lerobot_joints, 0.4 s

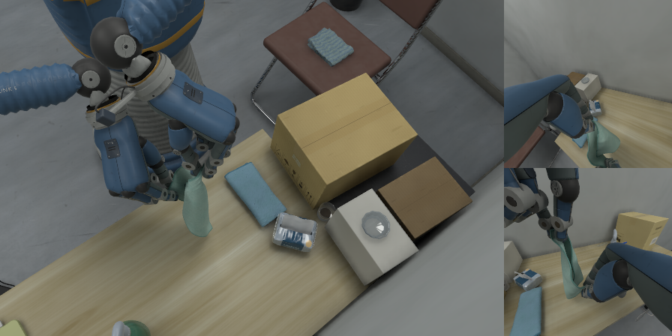R joints 75 62 90 134 -151 -79 128, 630 -262 918, 32 37 -87, 77 -63 2, 0, tips 27 64 199, 31 89 201, 11 72 101, -19 69 90. L joints 115 -16 71 69 86 92 -45, 696 -202 1076, 17 -14 -98, -64 -76 0, 0, tips 26 -59 199, 31 -83 200, 11 -72 101, -18 -68 90. Torso joints 260. Camera 1036 -417 1915, -30 32 -90, 61 79 7
{"right_j1.pos": 74.9, "right_j2.pos": 62.1, "right_j3.pos": 90.3, "right_j4.pos": 133.8, "right_j5.pos": -151.2, "right_j6.pos": -79.1, "right_j7.pos": 127.7, "right_grip.pos": 0, "right_thumb_x.pos": 27.1, "right_thumb_y.pos": 64.2, "right_thumb_z.pos": 199.2, "right_index_x.pos": 30.8, "right_index_y.pos": 88.6, "right_index_z.pos": 201.2, "right_middle_x.pos": 10.9, "right_middle_y.pos": 71.8, "right_middle_z.pos": 101.4, "right_ring_x.pos": -18.6, "right_ring_y.pos": 69.2, "right_ring_z.pos": 90.0, "left_j1.pos": 115.3, "left_j2.pos": -15.5, "left_j3.pos": 71.1, "left_j4.pos": 69.4, "left_j5.pos": 86.2, "left_j6.pos": 91.9, "left_j7.pos": -45.2, "left_grip.pos": 0, "left_thumb_x.pos": 25.8, "left_thumb_y.pos": -58.7, "left_thumb_z.pos": 198.8, "left_index_x.pos": 30.7, "left_index_y.pos": -82.7, "left_index_z.pos": 200.2, "left_middle_x.pos": 11.1, "left_middle_y.pos": -72.2, "left_middle_z.pos": 100.9, "left_ring_x.pos": -18.5, "left_ring_y.pos": -68.5, "left_ring_z.pos": 90.0, "t1.pos": 259.8}

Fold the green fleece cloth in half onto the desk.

{"right_j1.pos": 85.8, "right_j2.pos": 70.6, "right_j3.pos": 91.5, "right_j4.pos": 130.7, "right_j5.pos": -130.8, "right_j6.pos": -67.8, "right_j7.pos": 96.5, "right_grip.pos": 0, "right_thumb_x.pos": 28.4, "right_thumb_y.pos": 86.2, "right_thumb_z.pos": 191.7, "right_index_x.pos": 33.9, "right_index_y.pos": 66.8, "right_index_z.pos": 193.4, "right_middle_x.pos": 11.0, "right_middle_y.pos": 71.6, "right_middle_z.pos": 101.5, "right_ring_x.pos": -18.6, "right_ring_y.pos": 69.3, "right_ring_z.pos": 90.1, "left_j1.pos": 116.2, "left_j2.pos": -6.5, "left_j3.pos": 70.3, "left_j4.pos": 84.8, "left_j5.pos": 80.0, "left_j6.pos": 83.1, "left_j7.pos": -44.9, "left_grip.pos": 0, "left_thumb_x.pos": 28.0, "left_thumb_y.pos": -80.1, "left_thumb_z.pos": 191.8, "left_index_x.pos": 34.2, "left_index_y.pos": -64.8, "left_index_z.pos": 193.8, "left_middle_x.pos": 11.1, "left_middle_y.pos": -71.6, "left_middle_z.pos": 101.5, "left_ring_x.pos": -18.4, "left_ring_y.pos": -68.4, "left_ring_z.pos": 90.4, "t1.pos": 259.8}
